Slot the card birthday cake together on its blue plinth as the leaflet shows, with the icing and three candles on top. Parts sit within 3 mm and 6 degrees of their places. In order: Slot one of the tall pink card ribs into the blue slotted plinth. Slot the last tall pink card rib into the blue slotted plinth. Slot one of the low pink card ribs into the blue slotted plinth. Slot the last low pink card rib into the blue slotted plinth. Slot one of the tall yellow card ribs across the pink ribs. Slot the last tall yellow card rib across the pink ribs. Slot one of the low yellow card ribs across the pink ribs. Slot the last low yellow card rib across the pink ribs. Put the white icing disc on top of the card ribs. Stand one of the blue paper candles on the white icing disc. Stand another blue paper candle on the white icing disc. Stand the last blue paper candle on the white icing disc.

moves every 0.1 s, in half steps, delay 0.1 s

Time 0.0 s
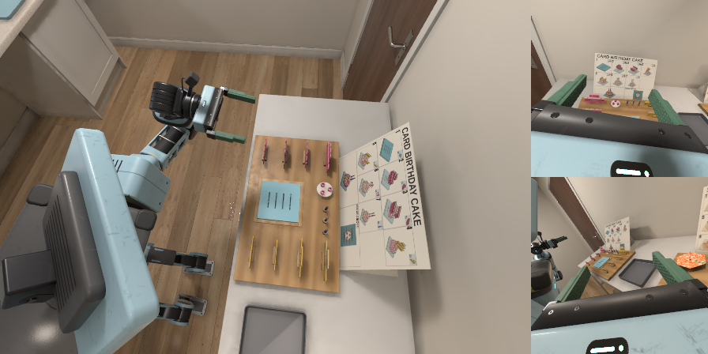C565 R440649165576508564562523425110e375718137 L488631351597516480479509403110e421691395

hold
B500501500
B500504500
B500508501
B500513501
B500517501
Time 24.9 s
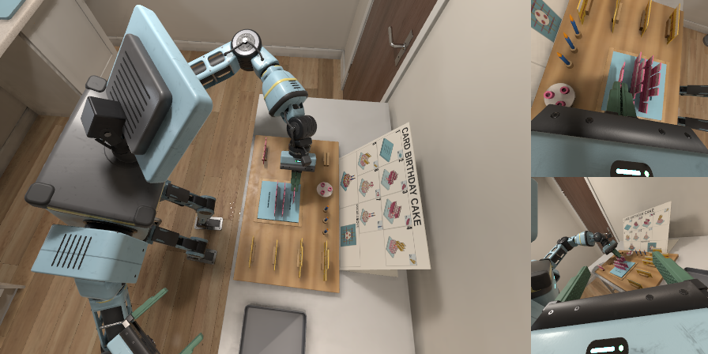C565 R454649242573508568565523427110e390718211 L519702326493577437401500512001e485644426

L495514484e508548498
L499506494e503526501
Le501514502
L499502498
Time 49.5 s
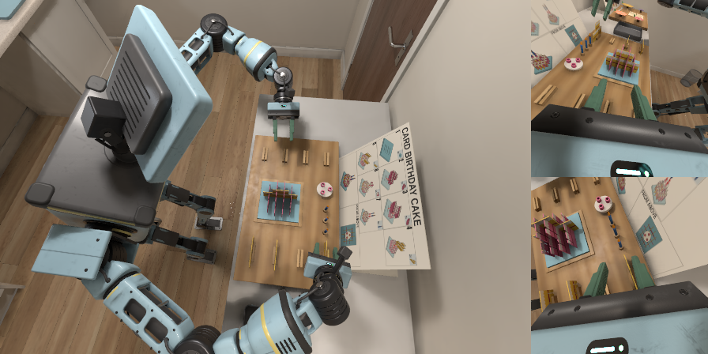C565 R541695279516576563597500475042e460664221 L512690372499538408400500501044e451654467

R510500482499486498500
R505500492500492500500
R502500496
hold
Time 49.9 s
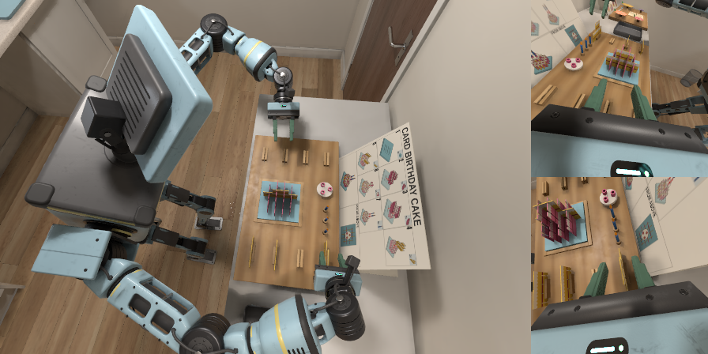C565 R543695275508576565599500488042e464663226 L512690372499538408400500501044e451654467

hold
hold
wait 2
R500512500500500500482
R497526499500500500471
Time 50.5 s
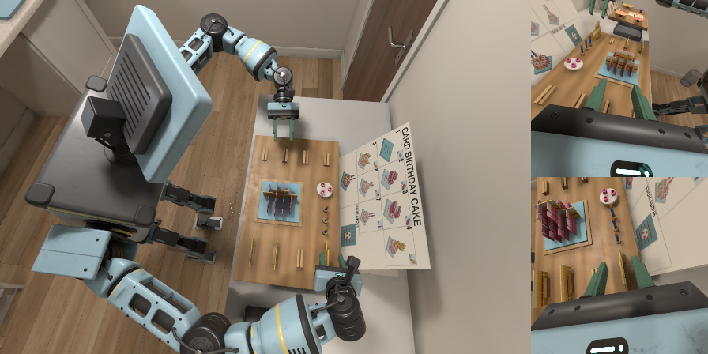C565 R544696275508576564599500488040e464664226 L512690372499538408400500501044e451654467

R497534499
R500532500
R500518500
R500506500
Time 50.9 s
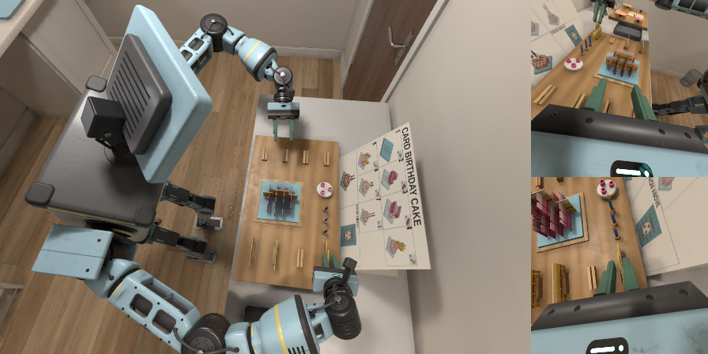C565 R543702275508576564599500488013e463666226 L512690372499538408400500501044e451654467

hold
R500500500498500501486
hold
hold
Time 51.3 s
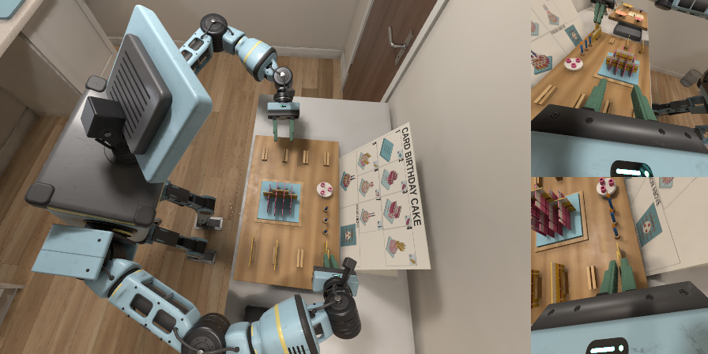C565 R543702275508577564599500488002e463667226 L512690372499538408400500501044e451654467

hold
R500496500
R498476501
R498454504500504500500e498472492
R491438517500514500500
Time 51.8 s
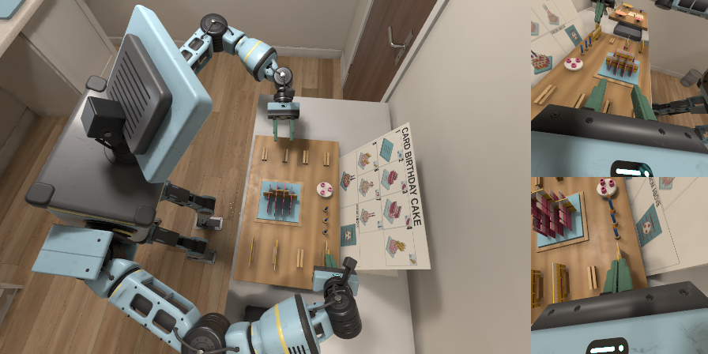C565 R543700275508577564599500488001e463666226 L512690372499538408400500501044e451654467

R482438529500524500500
R478456537500532500500
R475478540500536500500
R473490541500538500500
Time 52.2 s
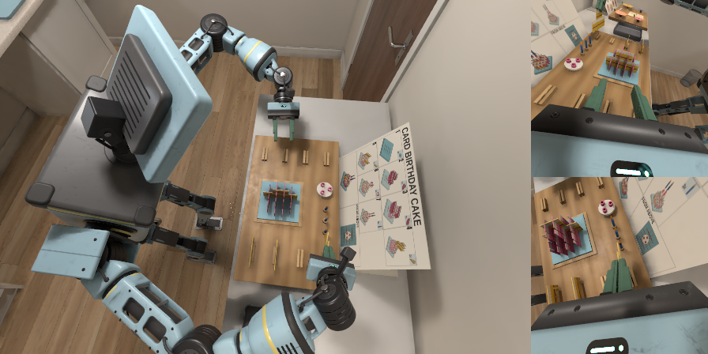C565 R540688280518577562596500472001e459660219 L512690372499538408400500501044e451654467

R473490541502538499500
R475488540502538499500
R475490540501538502500
R475488540501538502500
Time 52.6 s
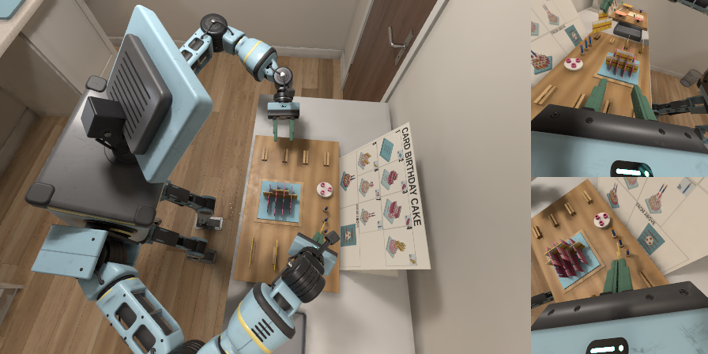C565 R534686290537576553582499443001e454656213 L512690372499538408400500501044e451654467

R474490539501538502500
R472490540500538500500
R472490540500538500500
R472490540500538500500
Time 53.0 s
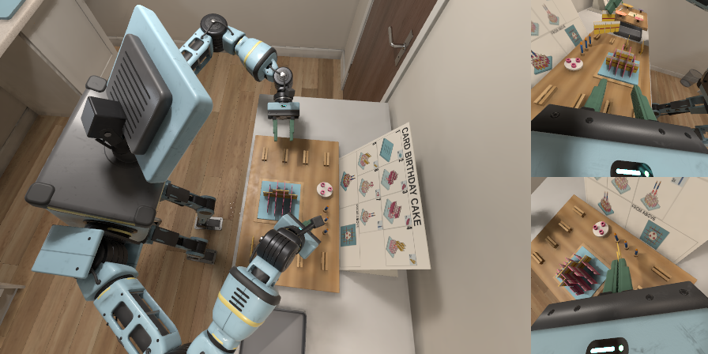C565 R529683298549576543566499425001e454652214 L512690372499538408400500501044e451654467

R474490539501538502500
R473488537501538502500
R471490538500538500500
R471490538500538500500
